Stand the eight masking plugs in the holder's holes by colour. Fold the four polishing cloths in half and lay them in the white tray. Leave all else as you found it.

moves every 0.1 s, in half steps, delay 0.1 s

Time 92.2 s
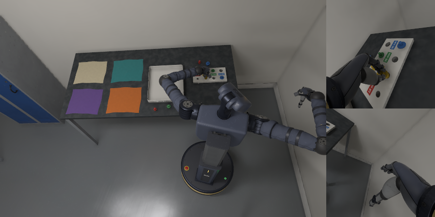C562 R701851441500600500527500596096t515488623i521606624m504606625r487607622l472604602e678793340 L557918545505600503440505420004t514463625i524444626m507442625r490457556l478458551e473846488

L500512500
L500512500
L500512500
L500510500
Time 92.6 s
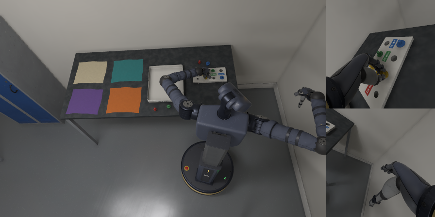C562 R701851441500600500527500596096t515488623i521606624m504606625r487607622l472604602e678793340 L557921545505600502440505420004t514463625i524444626m507442625r490457556l478458551e473848487

L500508500
hold
L498504499
hold
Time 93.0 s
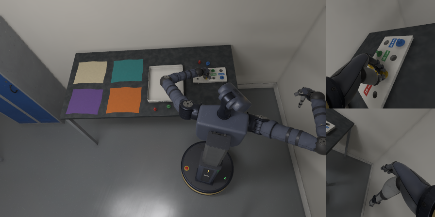C562 R701851441500600500527500596096t515488623i521606624m504606625r487607622l472604602e678793340 L557922545505600503440505420004t514462625i524444626m507442625r490457556l478458551e474848487

hold
Lt502492498i499505499m500503499
Lt500499500i500500501m500500501
Lt500502500i500499500m500498500
Lt500503500i500496500m500497500
Lt500504499i500493500m500496499
Lt501508500i500489500m500492500r500501502l500501501
